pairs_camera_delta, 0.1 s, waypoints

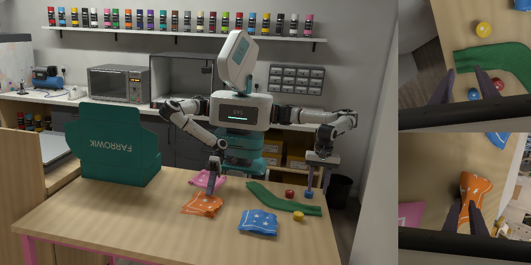R 44 280 1446, -22 83 -51, -13 -55 -83, 20. L 500 245 1364, -4 95 31, -96 -12 24, 49. Base. Camera 747, 4 -95 -32

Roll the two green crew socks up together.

R: position x=+5 y=-10 z=+17 rotation rx=+3.4 ry=+0.4 rz=-0.8 | L: position x=-1 y=+0 z=+0 rotation rx=-0.4 ry=-0.8 rz=-0.2 grip=-1 | base forward=+0 left=+0 turn_left=+0.0
